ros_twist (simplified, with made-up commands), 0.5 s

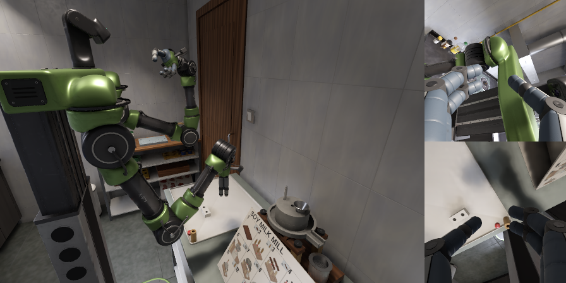R 491 -89 273, 0 -2 -100, -43 -90 2, 36, tips 0 -27 146, 12 26 147, -12 26 147. L 280 44 808, -51 -84 -19, -55 14 82, 34, tips 0 26 145, 12 -25 147, -12 -25 147. Base. Camera 155 -781 805, 35 86 -36, 92 -38 -1

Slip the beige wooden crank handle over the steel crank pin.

right_twist: {linear: {x: -0.175, y: 0.037, z: -0.149}, angular: {x: 0.02, y: 0.00, z: 0.09}}
right_gripper: {position: 0.036}
right_thumb: {thumb_x: 0.000, thumb_y: 0.000, thumb_z: 0.000}
right_index: {index_x: 0.000, index_y: 0.000, index_z: 0.000}
right_middle: {middle_x: 0.000, middle_y: 0.000, middle_z: 0.000}
left_twist: {linear: {x: 0.000, y: 0.000, z: 0.000}, angular: {x: 0.00, y: 0.00, z: 0.00}}
left_gripper: {position: 0.034}
left_thumb: {thumb_x: 0.000, thumb_y: 0.000, thumb_z: 0.000}
left_index: {index_x: 0.000, index_y: 0.000, index_z: 0.000}
left_middle: {middle_x: 0.000, middle_y: 0.000, middle_z: 0.000}
cmd_vel: {linear: {x: 0.000, y: 0.000}, angular: {z: 0.000}}
